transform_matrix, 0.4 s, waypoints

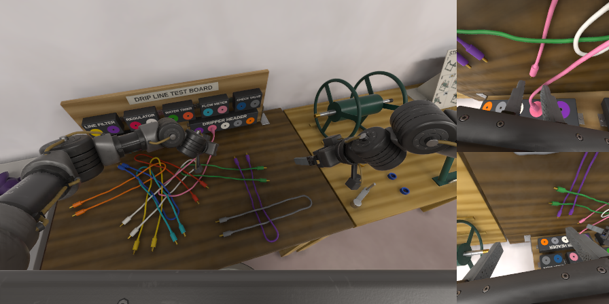R 481 -271 215, 51 24 -82, -43 90 -1, 110. L 619 79 67, 54 -18 -82, 32 95 0, 28. Base. Head 0 54. Camera 123 0 725, 58 0 -81, 0 -100 0
right matrix: -0.740 -0.434 0.513 0.481 -0.360 0.901 0.242 -0.271 -0.567 -0.006 -0.823 0.215; gripper: 0.110
left matrix: -0.779 0.320 0.540 0.619 0.261 0.948 -0.185 0.079 -0.570 -0.003 -0.821 0.067; gripper: 0.028
base: 0.000 0.000 0.000
head: -0.001 0.948

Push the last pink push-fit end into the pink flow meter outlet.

right matrix: -0.742 -0.440 0.506 0.481 -0.365 0.898 0.246 -0.271 -0.563 -0.002 -0.827 0.215
left matrix: -0.772 0.344 0.534 0.631 0.281 0.939 -0.199 0.075 -0.570 -0.003 -0.822 0.021
